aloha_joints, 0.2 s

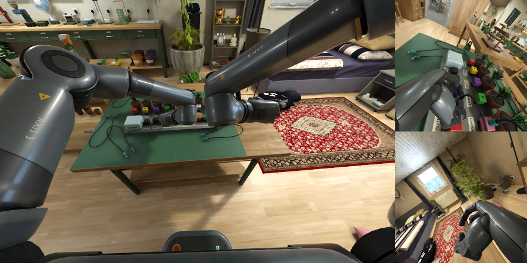R joints 141 45 -134 117 -97 101 39, 501 -245 264, 83 -43 -35, -47 -88 -1, 5, tips 17 31 107, 25 62 109, 6 44 75, -13 40 66. L joints 104 32 -117 79 -114 77 26, 674 135 72, 85 2 -53, 20 -94 29, 0, tips 16 -35 106, 25 -56 109, 6 -44 68, -13 -41 60. Torso joints 513. Base. Head -1 47. Camera 129 -2 527, 68 -2 -74, -3 -100 0
[1.824, 0.553, -2.050, 1.375, -1.991, 1.338, 0.451, 0.00, 0.016, -0.035, 0.106, 0.025, -0.056, 0.109, 0.006, -0.044, 0.068, -0.013, -0.041, 0.060, 2.459, 0.784, -2.332, 2.040, -1.701, 1.754, 0.673, 0.06, 0.017, 0.031, 0.107, 0.025, 0.062, 0.109, 0.006, 0.044, 0.075, -0.013, 0.040, 0.066, 0.513, 0.000, 0.000, 0.000, -0.026, 0.828]

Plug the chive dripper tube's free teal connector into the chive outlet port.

[1.822, 0.546, -2.053, 1.369, -1.993, 1.343, 0.449, 0.00, 0.020, -0.049, 0.100, 0.024, -0.041, 0.099, 0.006, -0.044, 0.065, -0.013, -0.042, 0.058, 2.459, 0.784, -2.333, 2.039, -1.702, 1.754, 0.672, 0.06, 0.017, 0.031, 0.107, 0.025, 0.062, 0.109, 0.006, 0.044, 0.075, -0.013, 0.040, 0.066, 0.513, 0.000, 0.000, 0.000, -0.026, 0.828]
